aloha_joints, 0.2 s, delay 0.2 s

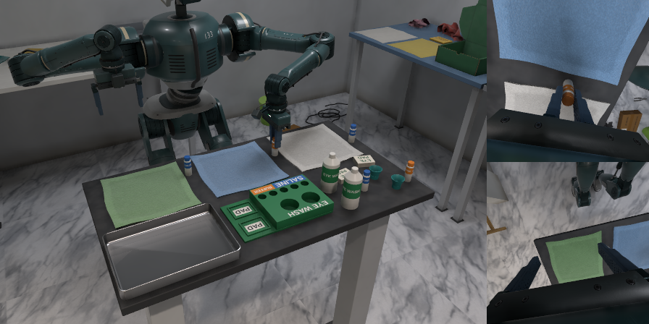R joints 103 79 -73 132 -67 109 -122, 289 -301 1025, 0 1 -100, 0 100 1, 110. L joints 91 42 -100 108 -92 82 -25, 430 163 850, 0 1 -100, -100 1 0, 21. Torso joints 327. Base. Camera 1513 -487 1575, -76 37 -54, 44 90 -1
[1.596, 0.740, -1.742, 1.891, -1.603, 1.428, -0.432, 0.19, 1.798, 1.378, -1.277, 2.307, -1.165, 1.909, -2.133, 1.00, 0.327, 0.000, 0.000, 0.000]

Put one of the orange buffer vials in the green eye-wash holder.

[1.658, 0.745, -1.714, 1.900, -1.538, 1.480, -0.435, 0.13, 1.798, 1.378, -1.277, 2.307, -1.165, 1.910, -2.133, 1.00, 0.327, 0.000, 0.000, 0.000]
